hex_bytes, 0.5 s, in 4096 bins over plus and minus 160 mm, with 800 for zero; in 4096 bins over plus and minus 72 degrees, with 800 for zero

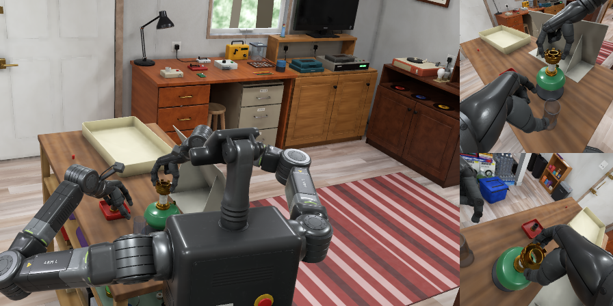R -135 844 1510, -7 99 -11, -84 0 54, 50, tips 17 14 124, 24 79 125, 6 79 125, -10 43 56, -22 42 51. L -227 854 1358, 54 84 4, 6 1 -100, 39, tips 16 -10 124, 15 -83 125, 6 -43 74, -10 -40 66, -22 -39 60. Base. Camera 1049, 4 42 91, 99 -10 0

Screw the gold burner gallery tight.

7FA802802800800800A167F380C7FF8008008008008008008008008008008008007F3808808800800800998800800800800800800800800800800800800800800800800800800
